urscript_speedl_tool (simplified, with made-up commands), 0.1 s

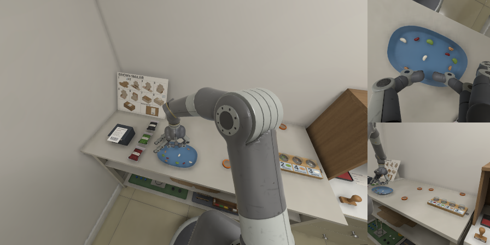R -44 693 448, 2 100 -9, -100 1 -7, 16, tips 0 -22 158, 30 120 161, 0 18 159, -30 121 160. Base. Camera 764, 0 73 68, 100 0 0

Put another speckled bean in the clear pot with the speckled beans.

speedl(in_tool([-0.013, 0.170, 0.042, -0.39, -0.25, 0.35]), a=5)
rq_move(226)
set_thumb([0.000, 0.000, 0.000])
set_index([0.000, 0.016, -0.005])
set_middle([0.000, 0.000, 0.000])
set_ring([0.000, 0.000, 0.000])
set_base([0.000, 0.000, 0.00])
